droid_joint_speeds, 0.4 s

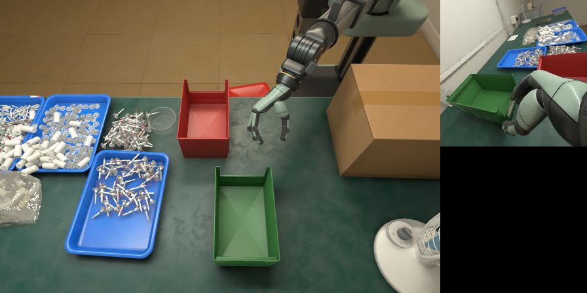R joints 38 95 124 137 1 -44 68, 736 -480 167, 73 16 -67, 7 -98 -16, 44, tips 15 17 124, 21 76 125, 4 76 125, -12 77 122. Torso joints 490. Camera 1115 -604 759, -51 -2 -86, -1 100 -1

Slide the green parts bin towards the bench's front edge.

[0.01, -0.02, 0.105, 0.105, -0.26, 0.17, 0.14, 0.54, 0.000, 0.000, 0.000, 0.000, 0.000, 0.000, 0.000, 0.000, 0.000, 0.000, 0.000, 0.000, 0.000]
